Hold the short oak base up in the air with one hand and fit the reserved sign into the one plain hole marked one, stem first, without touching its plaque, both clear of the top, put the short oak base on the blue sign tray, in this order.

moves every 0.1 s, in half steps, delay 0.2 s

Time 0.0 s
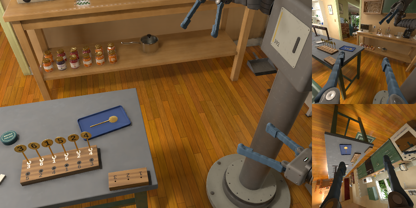C544 R532628478462575447574490433124e543620583 L565656375438514577578508562124e680676351

hold
Le508488494
Le518468484
Le524450475
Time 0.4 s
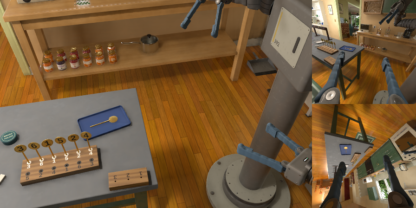C544 R532628478462575447574490433124e543620583 L565656375438514577578508562124e679676351

Le527442473
R498502500500500500460 L498500502502500500460e523442472
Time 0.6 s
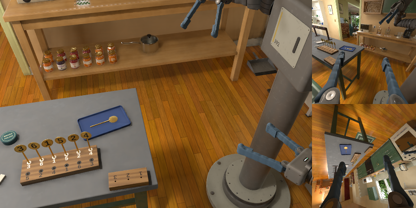C544 R532628478462575447574490433124e543620583 L565656375438514577578508562124e681674350

R486510497503494503460 L476492507507498506460e499468479
R469522491509488504460 L448482513513494513472e472502486
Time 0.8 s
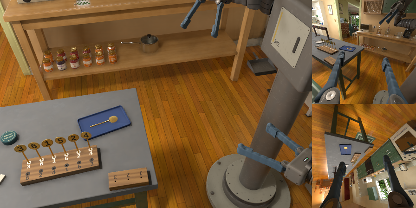C544 R532628478462575447574490433119e543621583 L565656375438514577578508562118e683669347

R442540485518480510460 L426474518519492517500e450530493
R421556478524472514460 L417470522522490519500
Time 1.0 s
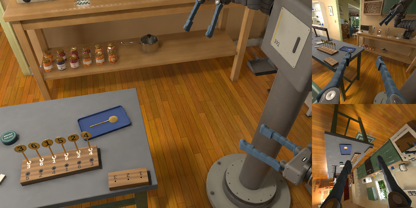C544 R531629477462576447575492434084e543621583 L563656376437512577578508562080e684665345

R407568475529466517460 L413466523525490518500
R401574474531462517460 L408464525525488516500
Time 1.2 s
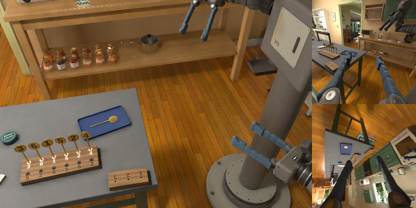C544 R526632476463578449579497439070e542621583 L556653377435504576576509564080e680666344

R397574473531462517460 L401466523528486514500
R395574472531462517500 L396468524528484512500
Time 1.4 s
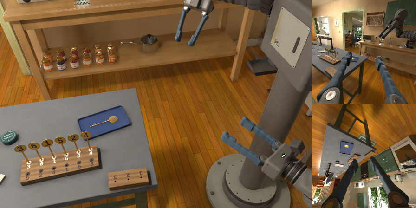C544 R518638473465580452585506448035e541622581 L548650379433495574574508567080e674671344

R395574472531462519500 L390472524531482509500
R395574472532462520500 L386476526532480505500e413546522
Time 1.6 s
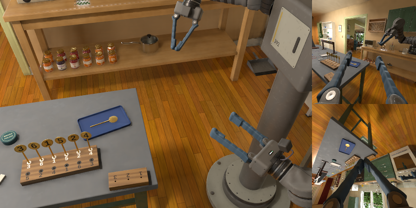C544 R509645471467583456590515459000e539623578 L540648381431486571571505570080e667675345

R395574472532462520500 L381486527531478499500
R395574474532462520500 L379496526528476494500
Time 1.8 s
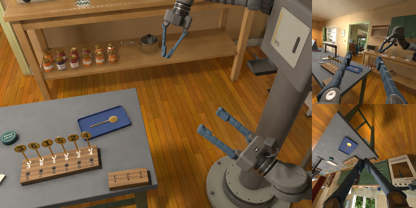C544 R500651469467585460593523472000e537623573 L530645383428478566567501574080e660680347

R395574472531462519500 L377512526525474487500
R395572474531462519500 L379526528522472482500
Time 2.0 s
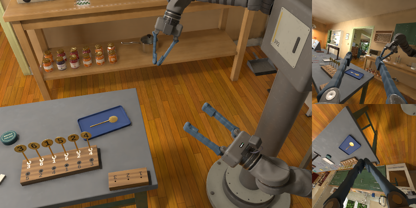C544 R493656467467587463594528482000e535623568 L522644385425474561564496577080e652684348

R394572472531462519500 L383544529518470475500
R395572472531462519500 L389558528514470472500
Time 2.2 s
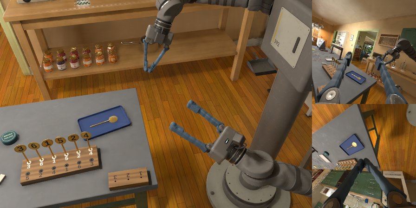C544 R482664464467589469594535500000e533622562 L509645388419471551557485581080e644686350

R399572473529464519500 L401572523507470469500
R407572475527466518500 L413586515501470467500e415388432
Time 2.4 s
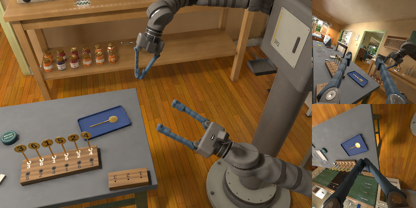C544 R472671462465590473591539514000e531623556 L499649391413475543548477585080e637685349

R427574479521474515500 L430598503494468464500e418390445
R450574485514484511500 L442606493488468462500e423414466
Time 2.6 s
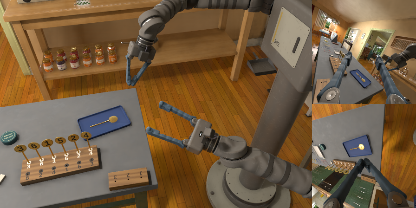C544 R464677459464590477587541527000e529623548 L490655393408482535539471587080e630679345

R470576489 L456608484482468461500e434436483
R481578492 L468604478480470463500
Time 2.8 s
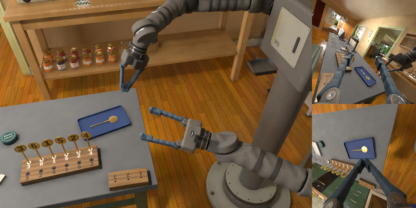C544 R459682458462590480583542535000e528625541 L485661394405488528531469590080e623670340

R485576493 L479598473477472464500
R487576493 L489590469475474466500
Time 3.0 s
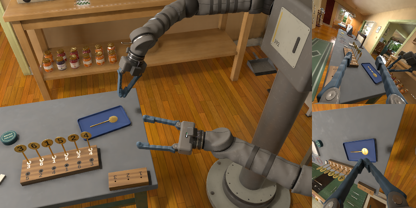C544 R455688457461590481582543539000e528628538 L480670393402500519518470594080e617665339

R489574493 L496582462474476470500
R489572493 L501574457474478472500
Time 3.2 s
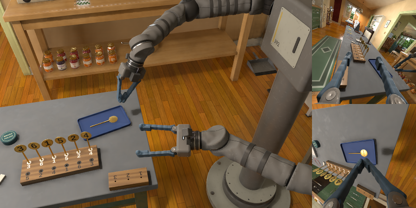C544 R454695456461590481581543539000e529632536 L478679390401511510507475597080e613662339

R491562496 L507566450475478474500
R493548496 L511558449475478476500
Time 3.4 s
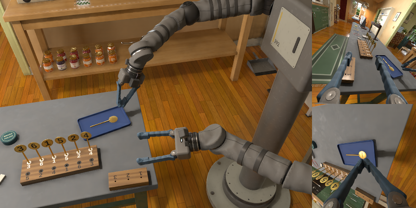C544 R453703456461590481581544539000e529635534 L478688386403523500496485599080e610661339

R496528499 L511538461481484483500
hold
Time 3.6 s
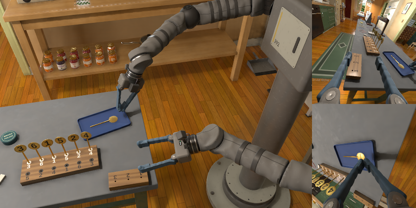C544 R452709455461590481581544539000e530639532 L478694382405530491489493599080e608661340

hold
L500502500
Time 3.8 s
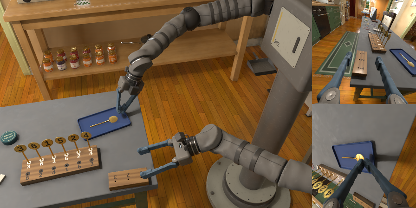C544 R452711455460590481581544539000e530640531 L479697378407533485484499599080e607661340

hold
R500502500
R496516499
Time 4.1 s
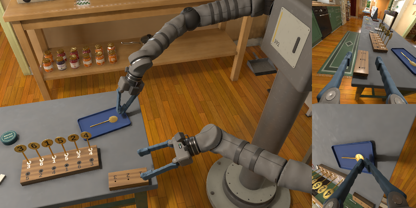C544 R452711455460590481581544539000e530641531 L480698378407534484483500599080e607661340

R494532499e507524485
R494538499
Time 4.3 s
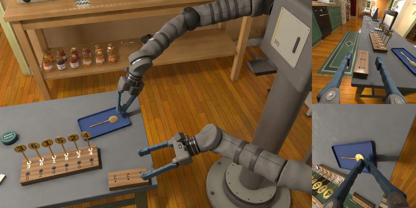C544 R452711455460590481581544539000e530641531 L480698378407534484483500599080e607661340

R498532500
R505520503
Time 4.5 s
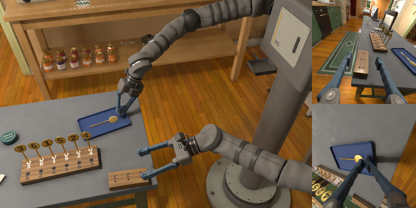C544 R451714455460590481581544539000e531642530 L480698378407534484483500599080e607661340

R513510507
R524504512
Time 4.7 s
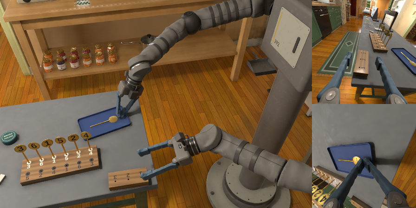C544 R451717455461590481581544539000e531645529 L480698378407534484483500599080e607661340

R535502518
R548502523
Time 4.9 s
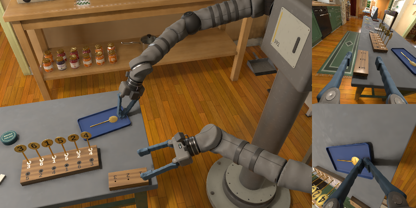C544 R452718455460590481581544539000e531645530 L480698378407534484483500599080e607661340

R555502527
R561502528
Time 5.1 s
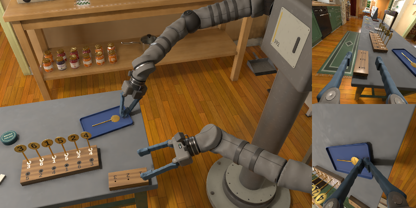C544 R454718456460590481581544539000e531645534 L480698378407534484483500599080e607661340

R563502529
R561502530
